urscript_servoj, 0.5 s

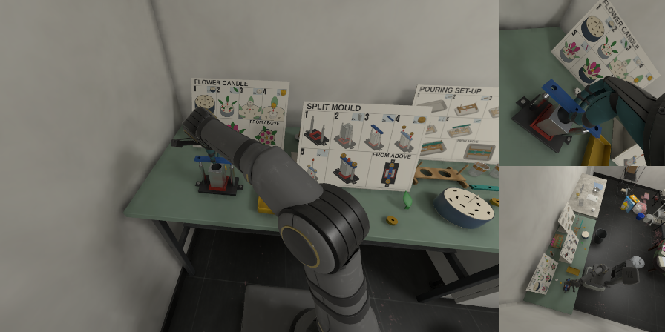R joints -42 21 2 76 -30 59 55, 479 319 141, -1 2 -100, 100 -1 -1, 15, tips 13 23 105, 21 51 106, 5 51 105. Torso joints 427. Base. Camera 21 167 553, 72 6 -69, 9 -100 0
servoj([-0.7345, 0.3621, 0.0424, 1.3207, -0.5161, 1.0268, 0.9579])
rq_move(207)
set_thumb([0.013, 0.023, 0.105])
set_index([0.021, 0.051, 0.106])
set_middle([0.005, 0.051, 0.105])
set_torso([0.427])
set_base([0.000, 0.000, 0.0000])

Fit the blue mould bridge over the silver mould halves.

servoj([-0.7386, 0.3628, 0.0379, 1.3660, -0.5293, 0.9872, 0.9851])
rq_move(253)
set_thumb([0.015, 0.037, 0.101])
set_index([0.019, 0.044, 0.103])
set_middle([0.005, 0.044, 0.103])
